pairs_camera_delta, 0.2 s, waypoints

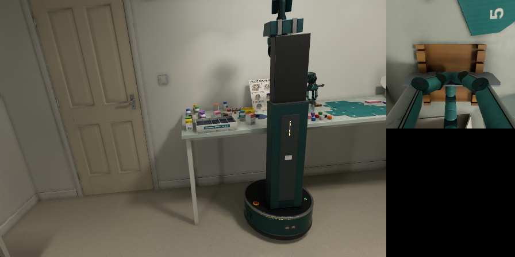R 1101 -264 2062, 17 94 31, -57 35 -75, 3, tips 0 -8 154, 7 4 154, -11 7 153. Base. Camera 1396, -9 -95 -31

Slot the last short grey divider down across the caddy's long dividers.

position x=-2 y=-11 z=-3 rotation rx=+0.0 ry=+0.0 rz=+0.0 grip=-3 thumb thumb_x=+0 thumb_y=+6 thumb_z=-5 index index_x=-9 index_y=-5 index_z=-7 middle middle_x=+11 middle_y=-6 middle_z=-6 | base forward=+0 left=+0 turn_left=+0.0
